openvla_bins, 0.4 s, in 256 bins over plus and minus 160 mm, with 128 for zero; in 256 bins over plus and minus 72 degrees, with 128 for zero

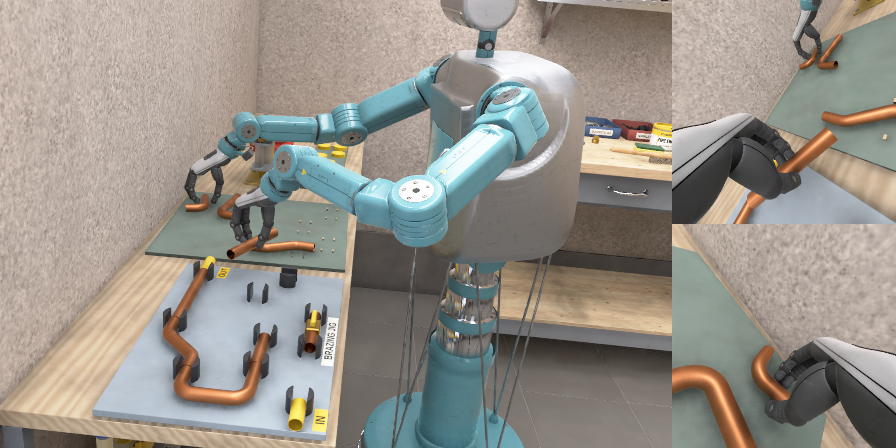R -350 -68 1724, -8 92 37, -98 0 -20, 28, tips 15 25 124, 24 68 125, 6 68 126. L -173 34 1349, -8 92 37, 87 25 -43, 16, tips 15 -30 124, 24 -61 125, 7 -62 125. Base. Camera 634, 8 -93 -37

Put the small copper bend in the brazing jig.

128 129 129 128 128 128 39 128 132 128 128 122 128 128 122 128 128 128 128 128 128 128 3 128 128 128 128 128 128 128 128 128 128 128 128
